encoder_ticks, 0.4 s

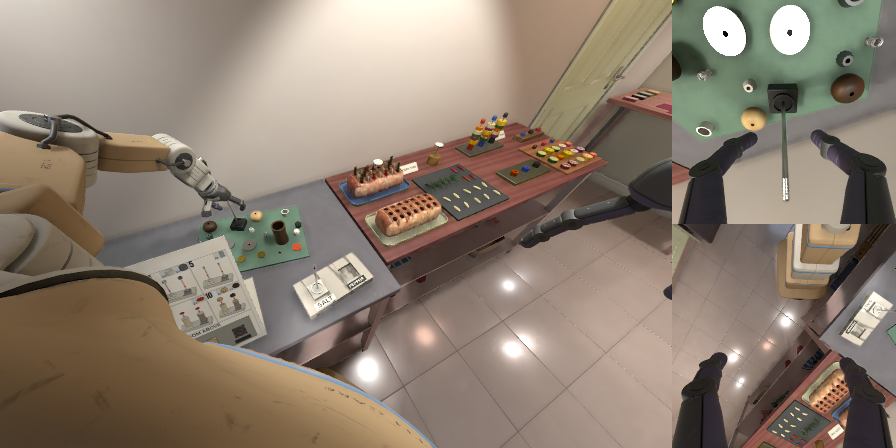R joints 136 15 -109 92 -84 43 72, 375 -165 438, 0 0 -100, 0 100 0, 126, tips 0 -74 146, 0 74 147. L joints 87 73 -123 68 -37 0 31, 395 662 113, 32 19 -93, -49 87 1, 61, tips 0 39 146, 0 -39 146. Torso joints 670. Base. Head 30 48. Camera 84 43 677, 58 33 -75, 50 -87 0
3591,2217,806,3094,1097,2541,2867,126,0,-74,146,0,74,147,3040,2874,652,2827,1625,2049,2396,61,0,39,146,0,-39,146,670,0,0,2048,2389,2595

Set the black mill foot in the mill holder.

3591,2218,807,3095,1097,2541,2867,126,0,-74,146,0,74,147,2913,2818,654,2749,1740,2078,2425,61,0,39,146,0,-39,147,670,0,0,2048,2389,2595
